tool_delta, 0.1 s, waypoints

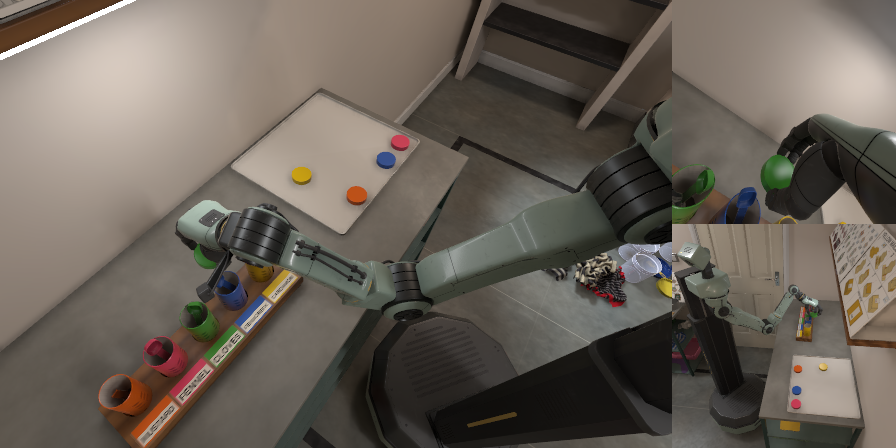R -227 629 349, -14 98 12, -77 -18 62, 51, tips 20 20 149, 31 91 150, 8 90 149, -14 51 68. Base. Camera 822, 3 83 56, 100 -4 0

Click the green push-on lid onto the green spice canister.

R547482500501500504486t504545486i497477495m500478493r500500500 B500500500
